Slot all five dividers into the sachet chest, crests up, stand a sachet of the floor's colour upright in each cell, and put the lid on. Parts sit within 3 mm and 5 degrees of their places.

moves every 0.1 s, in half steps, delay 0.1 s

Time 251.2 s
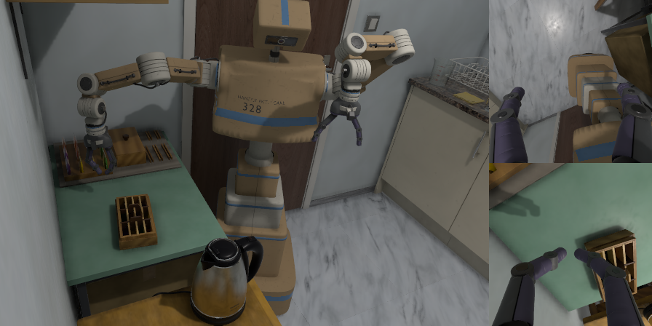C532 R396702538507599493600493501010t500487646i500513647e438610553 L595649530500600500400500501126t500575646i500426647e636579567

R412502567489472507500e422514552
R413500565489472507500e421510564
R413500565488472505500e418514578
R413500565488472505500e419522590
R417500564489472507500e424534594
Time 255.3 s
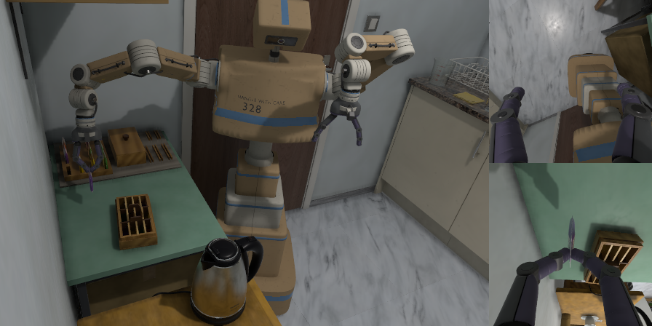C532 R396695523507596472593504536000t500493645i500506646e439604555 L595649530500600500400500501126t500575646i500426647e636579567

R574490426496502496500
R574490426496502496500
R574490426496504496500
R574490428496504498500
R574488428496502498500
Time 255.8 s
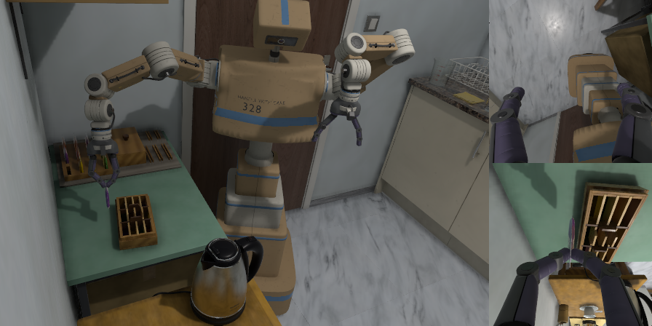C532 R416694503509595470594502533000t500493645i500506646e452603549 L595649530500600500400500501126t500575646i500426647e635579567

R572490427496502498500
R565490435496502498500
R550492452496502498500e521516488
R532494470e515518489
R515496489
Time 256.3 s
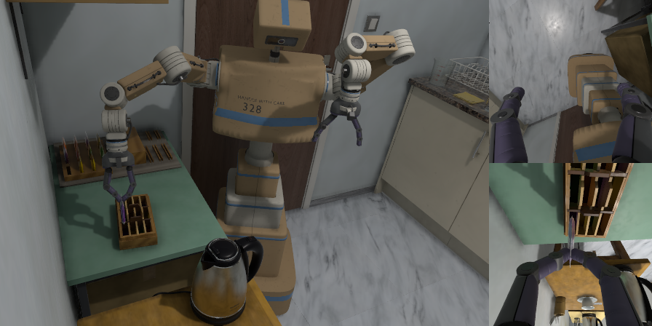C532 R430692487510594468595501531000t500493645i500506646e460605546 L595649530500600500400500501126t500575646i500426647e635579567

hold
R500496504498500498500
hold
R502498502
R502504502500500502500
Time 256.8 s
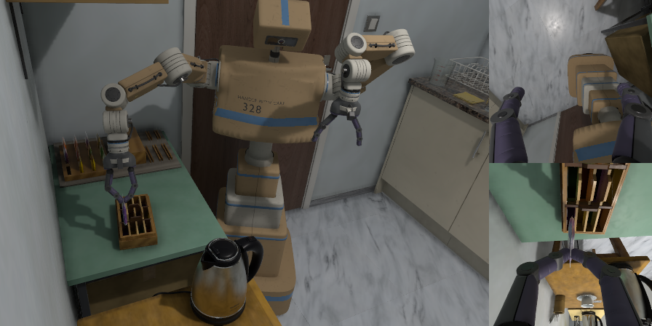C532 R430692487511594467595500531000t500493645i500506646e460605546 L595649530500600500400500501126t500575646i500426647e635579567

R500514500
R498524500500500502500
R500526502
R502522504
R502518504
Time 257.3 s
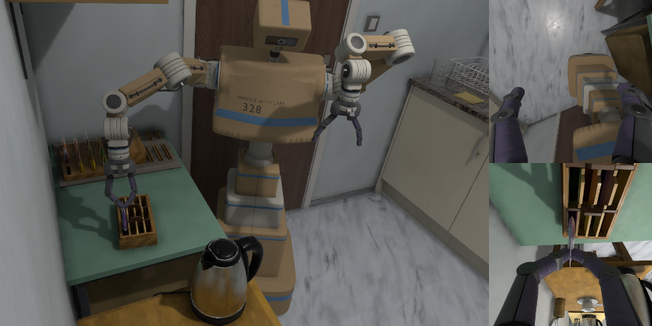C532 R430699487510594467595501531000t500493645i500506646e460609544 L595649530500600500400500501126t500575646i500426647e635579567

R500514504e501522492
R500514506502500502500e505524490
R502516504506500502500e501524492
R504518496510500503500e492528493
R505520492512500505500
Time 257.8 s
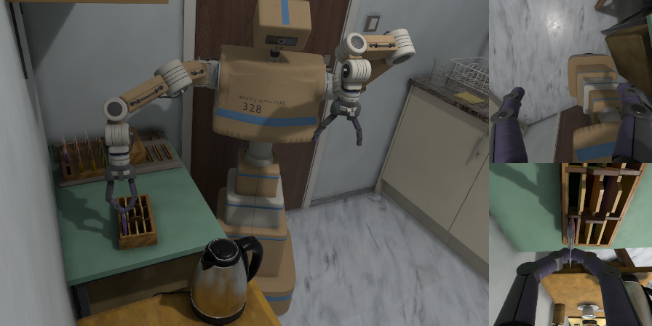C532 R430704487508595471595501532000t500493645i500506646e460615542 L595649530500600500400500501126t500575646i500426647e636579567

R505524490514500505500
R505526492512500505500
R504524496506500502500e486540497
R504518498502500502500e494536498
Re496516500
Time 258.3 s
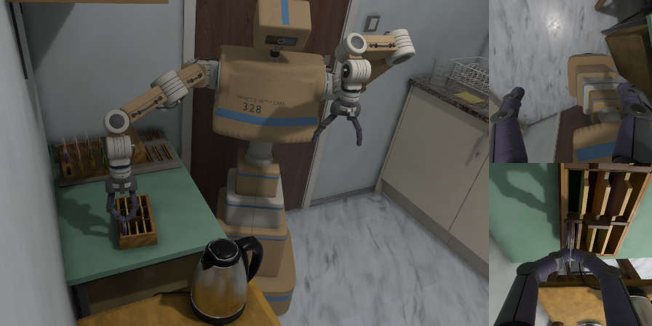C532 R431711485505598479595501532000t500493645i500506646e458622541 L595649530500600500400500501126t500575646i500426647e636579567

R502498504500500500500
R502498504
hold
hold
R502494504500500498500
R504494504502500496500
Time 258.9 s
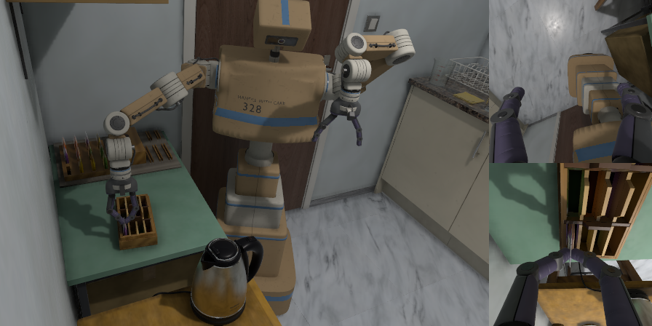C532 R431711484505598479595501532000t500493645i500506646e457623541 L595649530500600500400500501126t500575646i500426647e636579567

hold
R502498504
R502500504
R502502504
hold
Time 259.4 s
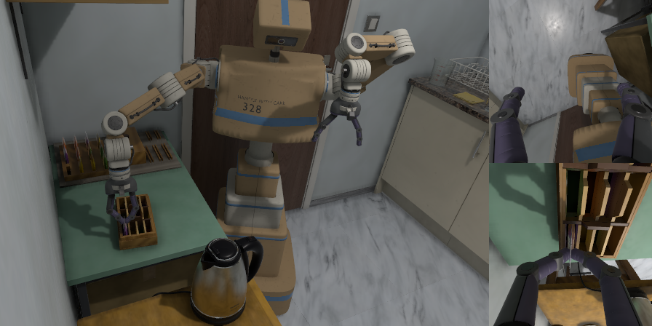C532 R431711485507598480595500532000t500494645i500506646e456623542 L595649530500600500400500501126t500575646i500426647e636579567

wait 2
Rt500511494i500484492
Rt500499500i500499500
R502500504t500498500i500502500
R502496504t500496500i500504500
R502486504
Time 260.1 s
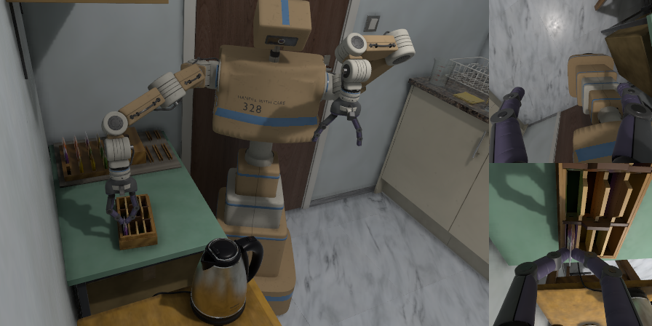C532 R431711485507598480595500532002t500491645i500509646e456623542 L595649530500600500400500501126t500575646i500426647e635579567

R502474504
R502462504t500499500i500502500
R499458508t500498500
R483470533502498502500t500498501i500502501
R467488562504498502500
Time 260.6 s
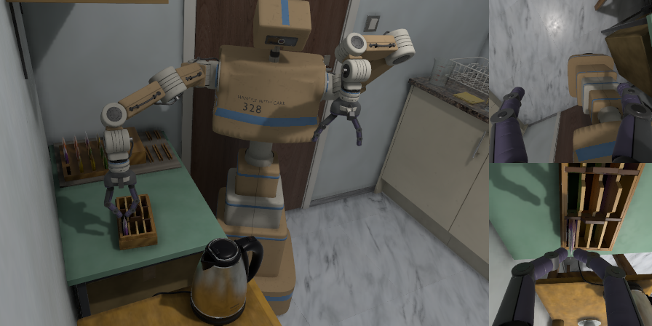C532 R429704487506598481595500532008t500487645i500512646e457618542 L595649530500600500400500501126t500575646i500426647e636579567

R451496584504498500500
R446496594506496500500
R442498600506496502500
R444498598506498502500
R444496598508498503500e469490512
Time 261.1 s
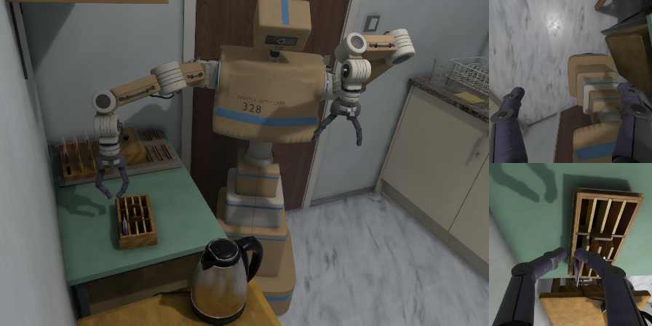C532 R415704511505599484594500534010t500487646i500513647e456614544 L595649530500600500400500501126t500575646i500426647e636579567

R444498598508496503500e463488515
R444498600506496502500
R444496598506498502500e459494517
R448496596508498503500e454490522
R448498598508496503500
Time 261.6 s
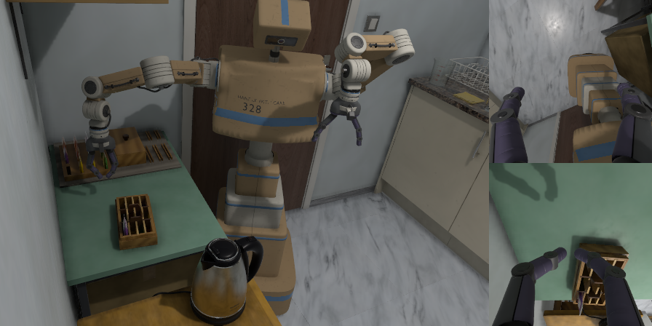C532 R399704537504599490593500537010t500487646i500513647e445611548 L595649530500600500400500501126t500575646i500426647e635579567

R448498600506496502500
R448496598506498502500
R446496598506498502500e445500534
R448496598506498502500e445494542
R448496600506498502500e444500544
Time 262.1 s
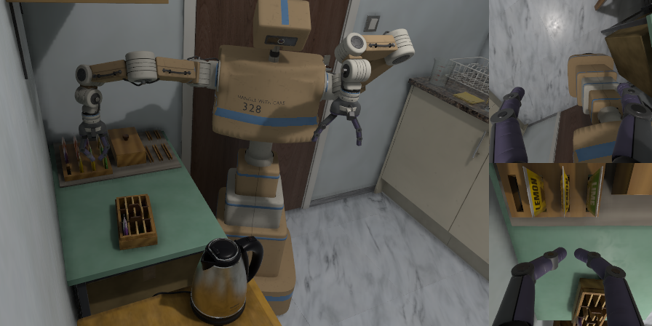C532 R385704563502600495592500539010t500487646i500513647e431611557 L595649530500600500400500501126t500575646i500426647e636579567

R450498600506496502500e446510544
R450498598506496502500
R450498596506498504500
R460496579506498504500
R471496558
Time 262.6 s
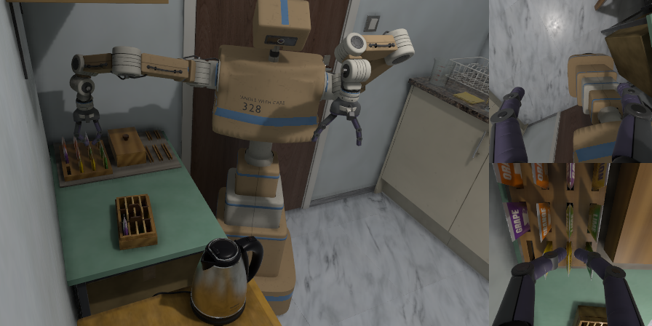C532 R372704586501600499591500542010t500487646i500513647e419613568 L595649530500600500400500501126t500575646i500426647e636579567

R488496531
hold
hold
hold
hold
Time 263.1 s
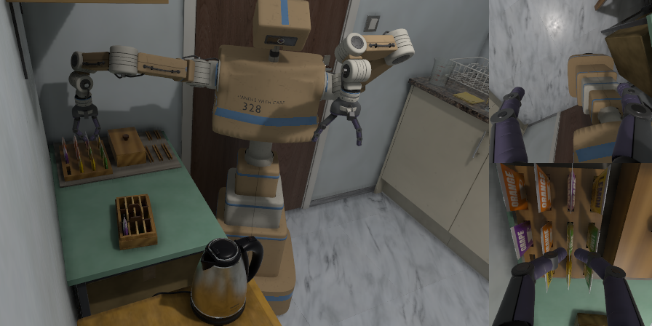C532 R369704592500600500591500542010t500487646i500513647e415614572 L595649530500600500400500501126t500575646i500426647e636579567

hold
R502496500
hold
R502496500
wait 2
R502512502500498500500t500505500i500494500
R500528502
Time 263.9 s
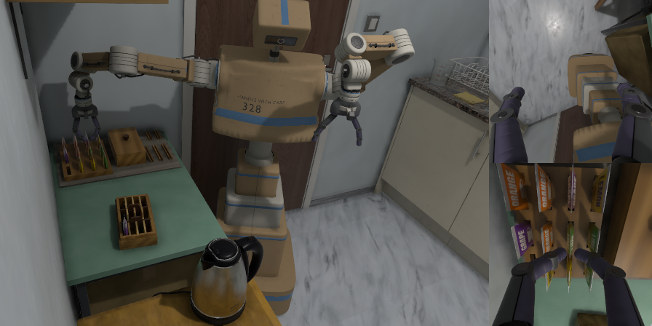C532 R369704591500600500591500542010t500487646i500513647e415615572 L595649530500600500400500501126t500575646i500426647e636579567

R500532502500498500500t500505500i500494500
R502528502t500505500i500494500
R502514502t500506497i500491496
R502502502t500514493i500478488
Rt500522487i500467478
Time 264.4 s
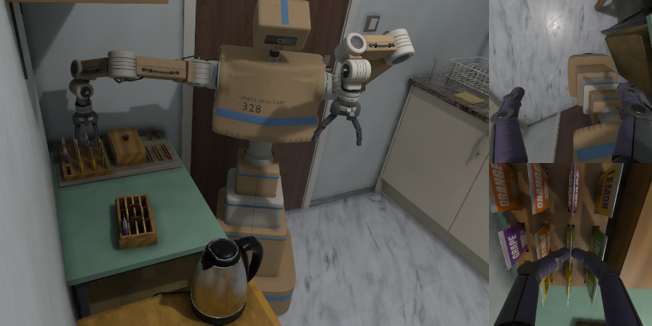C532 R369711592500600500590500543000t500492646i500508647e414618572 L595649530500600500400500501126t500575646i500426647e636579567

Rt500523487i500467478
hold
hold
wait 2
R502490502
R502478502
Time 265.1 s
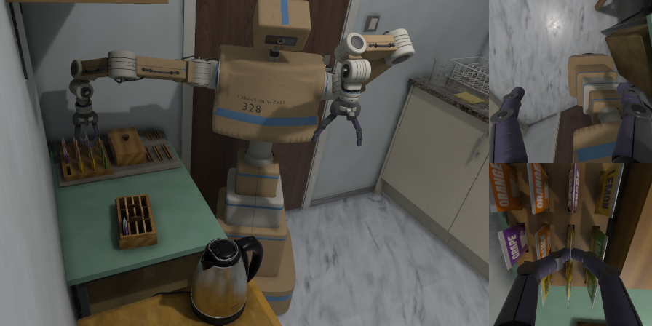C532 R369711592500600500590500543000t500493645i500506646e414618572 L595649530500600500400500501126t500575646i500426647e636579567

R502458502
R502436502
R504414500e515440509
R506406494e523424516
R523428468498502500500e534434499
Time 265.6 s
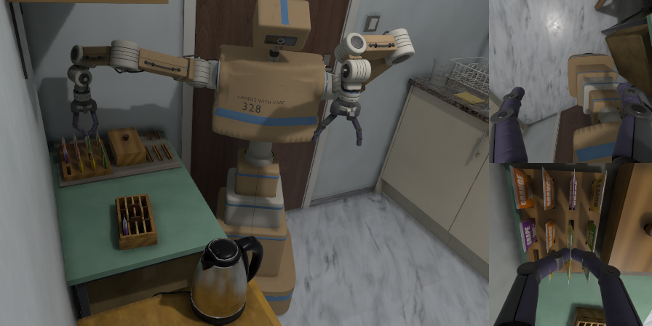C532 R370693591500600500590500543000t500493645i500506646e418605573 L595649530500600500400500501126t500575646i500426647e636579567

R539454437496502498500
R549478416498502496500
R551492412498504496500
R553496412496504498500
R555496412496504498500
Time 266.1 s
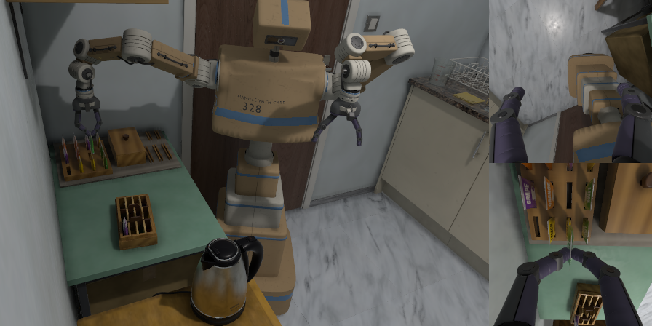C532 R381688569502600498591499541000t500493645i500506646e431598564 L595649530500600500400500501126t500575646i500426647e635579567

R555496414496504496500
R557498412496504496500
R557500414494502498500
R557500414494502498500
R557498414496504498500
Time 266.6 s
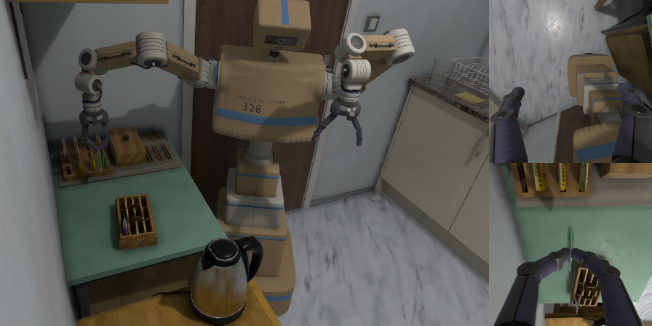C532 R396688545504600494593498538000t500493645i500506646e444597556 L595649530500600500400500501126t500575646i500426647e636579567

R557498416496504498500
R559498414494504498500
R561498414494504496500
R561498416
R559500416496502498500
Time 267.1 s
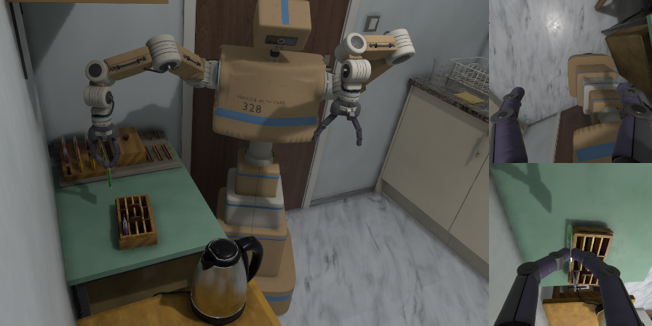C532 R412689522506599492594497535000t500493645i500506646e453598551 L595649530500600500400500501126t500575646i500426647e636579567

R561500418494504498500
R558498422494504498500
R549498438
R536498455496502498500
R520496477
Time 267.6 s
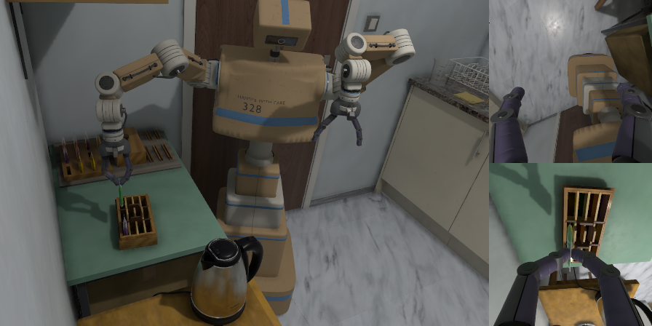C532 R425689503508599489595496532000t500493645i500506646e457601549 L595649530500600500400500501126t500575646i500426647e636579567

hold
hold
hold
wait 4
R500498504
hold
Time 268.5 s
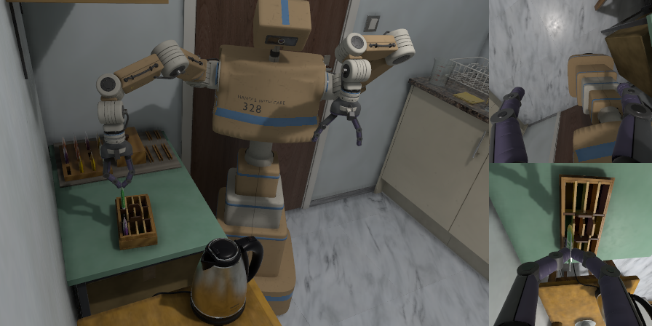C532 R425689502508599488595496532000t500493645i500506646e457601549 L595649530500600500400500501126t500575646i500426647e636579567

hold
hold
R502512502500500502500
R502528502
R502536502
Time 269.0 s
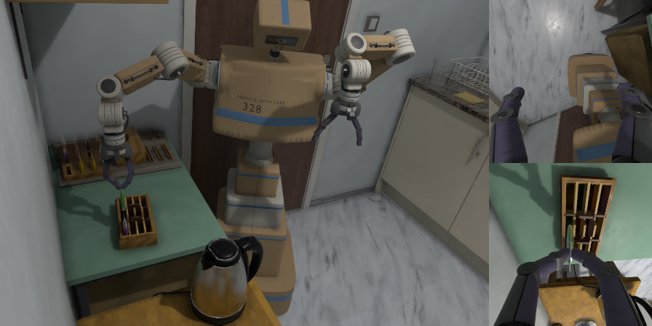C532 R425693502507599488595497532000t500493645i500506646e457603547 L595649530500600500400500501126t500575646i500426647e636579567

R502536502
R502528504
R502520504
R500516506500500502500
R500516504504500502500
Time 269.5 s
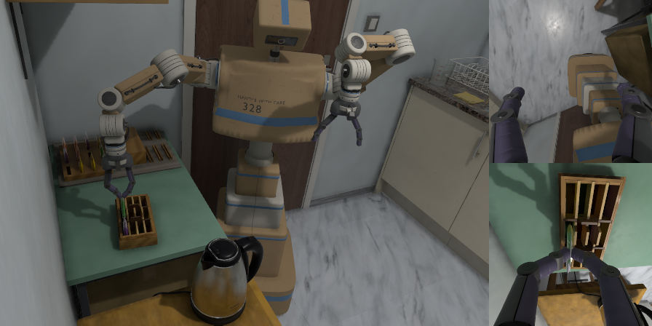C532 R425701502507599488595497532000t500493645i500506646e457607545 L595649530500600500400500501126t500575646i500426647e636579567

R502516500508500503500
R504518494512500505500
R507524490514500505500e493548487
R505528490512500505500e489556487
R504528494508500505500e487550493
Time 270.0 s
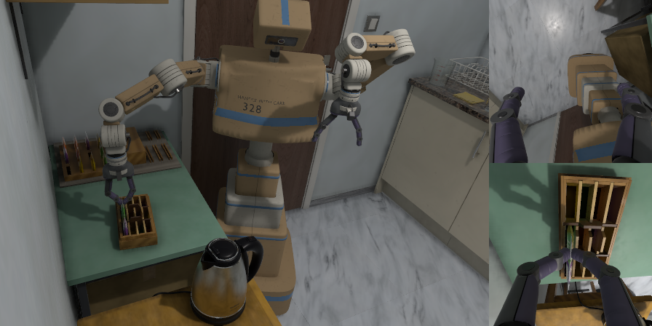C532 R425708500504600499595497532000t500493645i500506646e456617543 L595649530500600500400500501126t500575646i500426647e635579567

R504522498504500502500
R502512502
R502502502
hold
hold
hold
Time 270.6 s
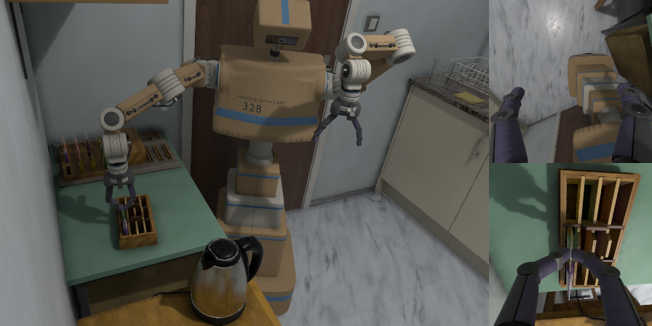C532 R426711500503600500595497532000t500493645i500506646e455620542 L595649530500600500400500501126t500575646i500426647e636579567

R502498504502500500500t500516491i500474485
R502500504t500506498i500490496
R502498504t500499500i500501500
R502492502t500497500i500503500
R502484502t500495500i500505500
R502474502t500494499i500505499
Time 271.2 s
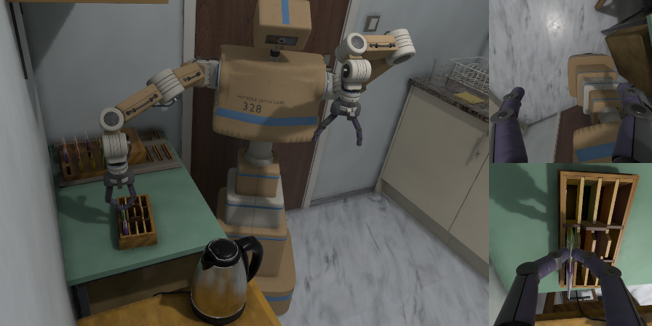C532 R426710500503600501595497532002t500491646i500509647e454620542 L595649530500600500400500501126t500575646i500426647e636579567

R504462504t500496500
R499458508i500502500
R476472526
R450488548
R433496567500498500500
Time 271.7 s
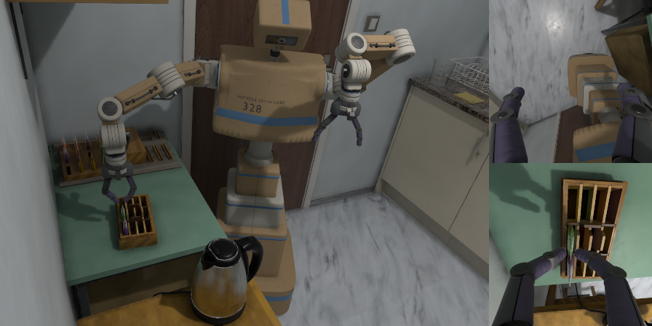C532 R422703503503600501595497532011t500486646i500514647e453615544 L595649530500600500400500501126t500575646i500426647e636579567

R426498576
R423498582500496500500
R429496585
R433496585500498502500
R435496591500498502500
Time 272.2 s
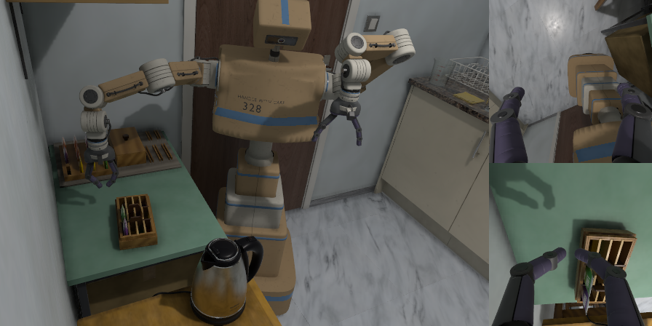C532 R402703523503600501594497534011t500486646i500514647e445614547 L595649530500600500400500501126t500575646i500426647e636579567

R441498592
R444496594502498502500
R448496598502496502500e460496525
R452496597e460492529
R456496601500498502500e457496531
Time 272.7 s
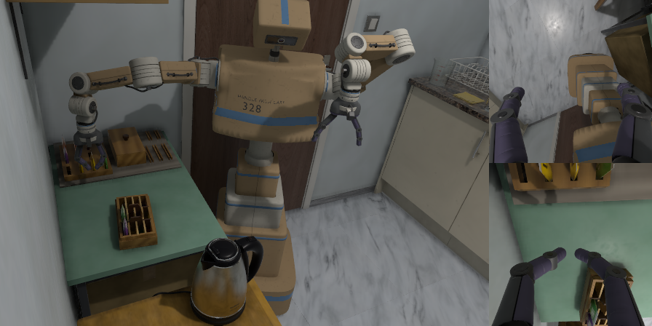C532 R386703548502600501593498536011t500486646i500513647e434613554 L595649530500600500400500501126t500575646i500426647e636579567

R460496601500498502500
R464498605
R468498606502498500500e457496541
R473496608500496500500e456492547
R477496611500496502500
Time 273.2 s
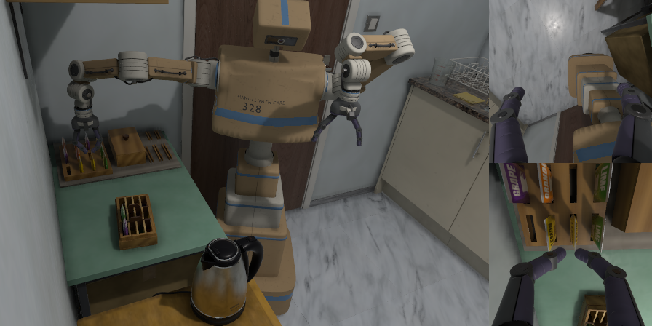C532 R376703575501600501592498538011t500486646i500513647e422612564 L595649530500600500400500501126t500575646i500426647e636579567

R482496607
R485496609502498502500e462502549
R491496610e464496555
R496498604500498500500e468500554
R499498586500498500500
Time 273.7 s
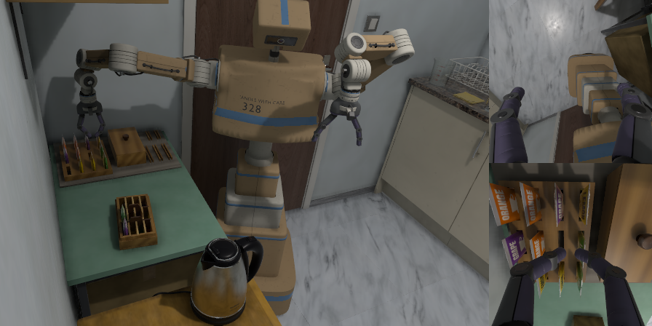C532 R372703601500600500591499540011t500486646i500513647e414613575 L595649530500600500400500501126t500575646i500426647e636579567

R501496562
R503496532502498502500
hold
R502498502500500500500
hold
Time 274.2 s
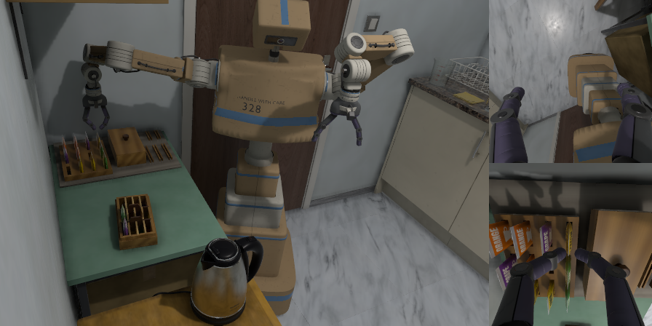C532 R372703615500600501591500542011t500486646i500513647e410614582 L595649530500600500400500501126t500575646i500426647e635579567

hold
R500512502500498500500t500504500i500495500
R498528502
R498534502500498502500t500504500i500495500
R500530500t500504500i500495500
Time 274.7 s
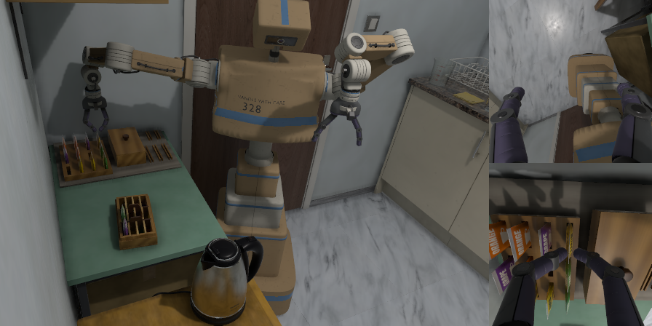C532 R371708615500600501590499543004t500489646i500510647e408617583 L595649530500600500400500501126t500575646i500426647e635579567

R502516500t500504500i500495500
Rt500501500i500499499
Rt500508496i500486493
R502498502t500516491i500475485
Rt500522487i500467478
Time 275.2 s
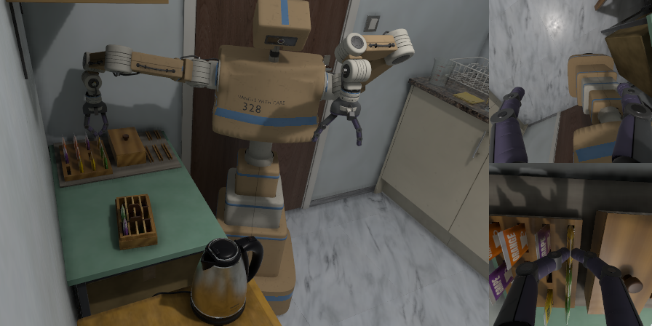C532 R371711615500600501590500543000t500492645i500507646e408618583 L595649530500600500400500501126t500575646i500426647e635579567

Ri500468479
hold
Ri500469480
R502488502
R502478502
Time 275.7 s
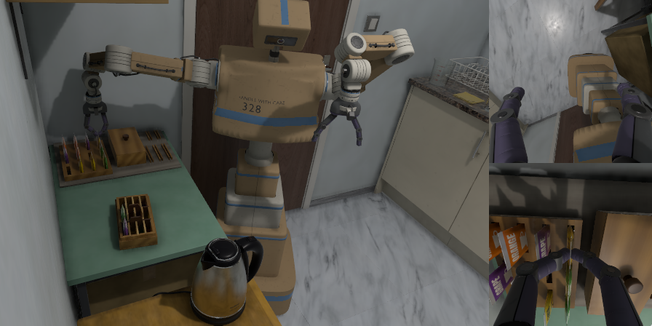C532 R371711615500600501590500543000t500493645i500506646e408617583 L595649530500600500400500501126t500575646i500426647e635579567

R502456500
R502434500e510464501
R502410498e519432510
R505402490498500498500e527422510
R509426459
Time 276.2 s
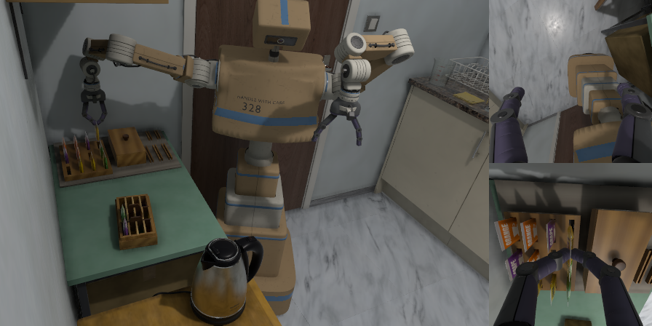C532 R371693613500600500590500543000t500493645i500506646e413605584 L595649530500600500400500501126t500575646i500426647e636579567

R514460421498502498500
R520484399496504496500
R522494393496504496500
R528496396496504498500
R534496398496504498500
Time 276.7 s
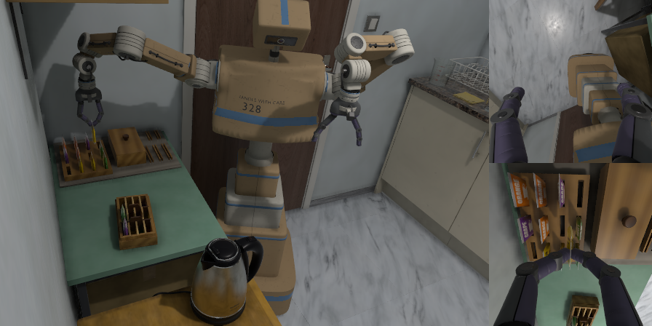C532 R376688588502600498591499541000t500493645i500506646e423599572 L595649530500600500400500501126t500575646i500426647e635579567

R538494397494504498500
R540496399
R544496401496504498500
R548496405496504496500
R554498406494504496500
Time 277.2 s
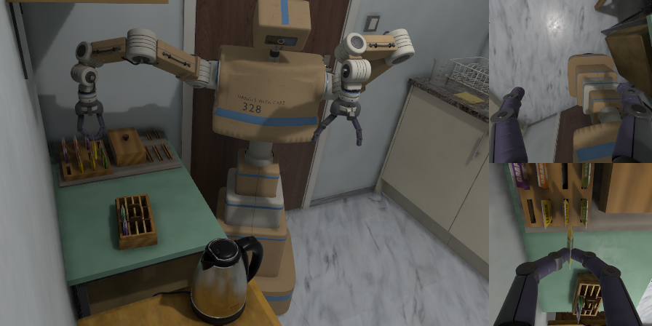C532 R387688561504600495593498537000t500493645i500506646e435597562 L595649530500600500400500501126t500575646i500426647e635579567

R557500408
R561500411494502498500
R565498411494504498500
R567498417496504498500
R571500417496502498500
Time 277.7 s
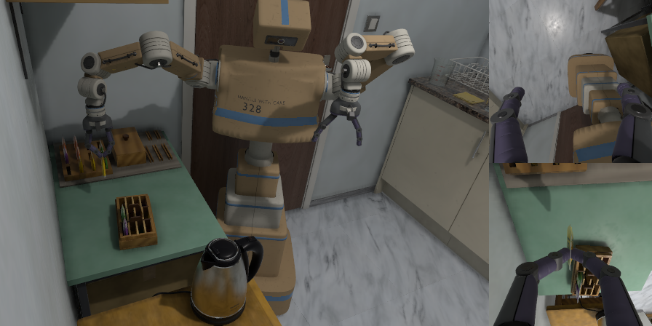C532 R403688536506599492594497534000t500493645i500506646e448597554 L595649530500600500400500501126t500575646i500426647e635579567

R575500420494502498500
R572500427494504498500
R561498443496504498500
R545498461
R525498482
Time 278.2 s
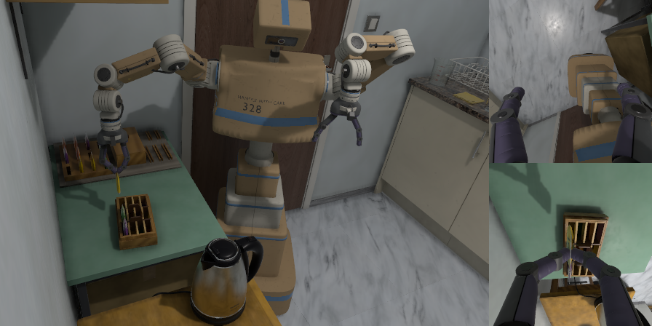C532 R419689518507599489595497532000t500493645i500506646e459597550 L595649530500600500400500501126t500575646i500426647e635579567

hold
R502496502
hold
hold
hold
R500514502498500500500
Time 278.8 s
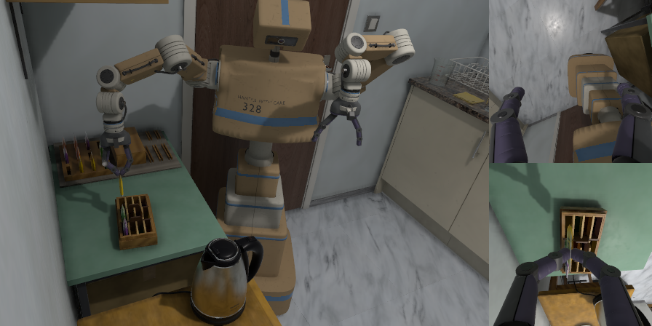C532 R420689518508599488595496532000t500493645i500506646e459597550 L595649530500600500400500501126t500575646i500426647e635579567

R498532504
R500538504
R500536504
R502528502
R502522502
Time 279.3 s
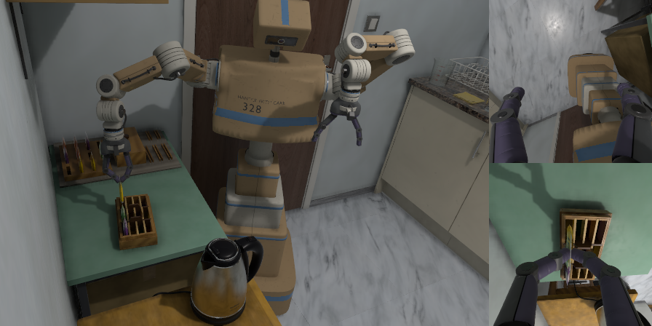C532 R420698518508599488595496532000t500493645i500506646e458603547 L595649530500600500400500501126t500575646i500426647e635579567

R502518504
R502516506504500502500
R502516500508502505500
R505518492512502505500
R507522489514500505500
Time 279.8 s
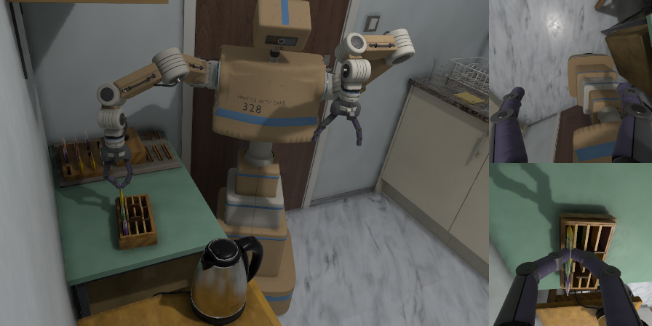C532 R420704518506599492595497531000t500493645i500506646e459607545 L595649530500600500400500501126t500575646i500426647e635579567

R507528490514500505500
R505528492510500505500
R504524498
R502512500
R502502502500500500500
